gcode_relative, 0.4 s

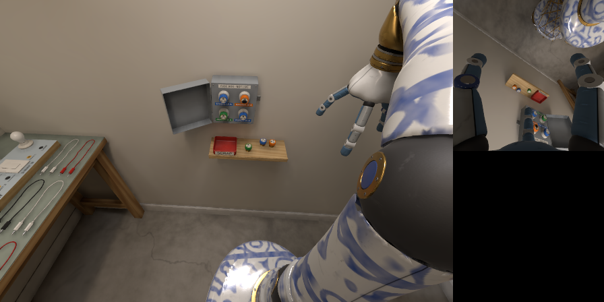R 359 -166 376, 0 0 -100, 0 100 0, 142, tips 0 -82 147, 71 41 147, -71 41 147. Base. Camera 19 147 676, 68 -4 -73, -5 -100 0

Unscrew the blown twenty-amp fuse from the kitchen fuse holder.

G91 G1 X17.0 Y7.9 Z-8.1 A-0.5 B-2.0 C-8.5 S137.5
M100 (thumb) 0.0 7.0 0.0
M100 (index) -6.0 -3.0 0.0
M100 (middle) 6.0 -3.0 0.0
